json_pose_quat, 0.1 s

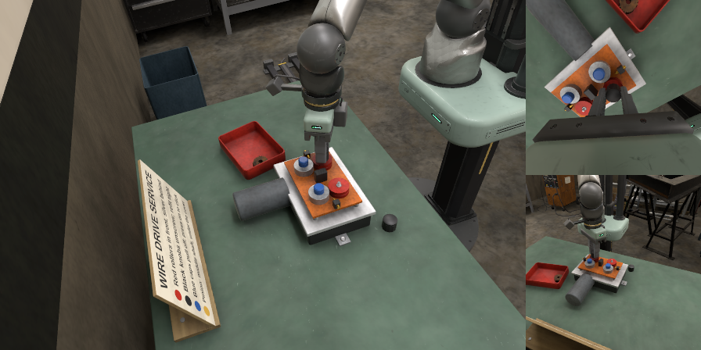R 499 225 106, 0 0 -100, -53 -85 0, 26. Camera 727 765 648, -13 -69 -71, -95 30 -12
{"arm": {"position": [0.499, 0.225, 0.106], "rotation": [0.002, -0.961, 0.276, 0.001], "gripper": 0.026}}

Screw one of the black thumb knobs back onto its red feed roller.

{"arm": {"position": [0.500, 0.225, 0.105], "rotation": [0.002, -0.861, 0.508, 0.000], "gripper": 0.000}}
